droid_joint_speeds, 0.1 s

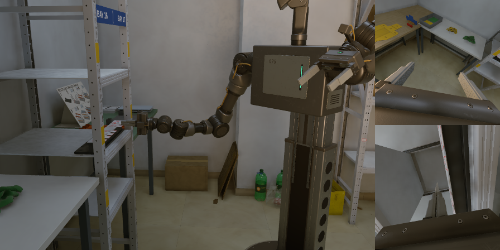R joints -2 25 14 96 30 -20 -74, 523 -669 972, 71 -70 2, 2 -2 -100, 0. L joints 1 121 17 142 -35 -9 -40, 466 327 1264, 77 -28 -58, -34 -94 0, 110. Torso joints 787. Base. Camera 1327 806 1380, -62 -74 -25, -77 64 0

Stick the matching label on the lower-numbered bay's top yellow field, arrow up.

[-0.06, -0.28, -0.18, 0.64, 0.36, -0.08, -0.54, 1.00, -0.02, 0.02, 0.01, 0.00, 0.01, -0.01, 0.01, 0.00, 0.000, 0.000, 0.000, 0.00]
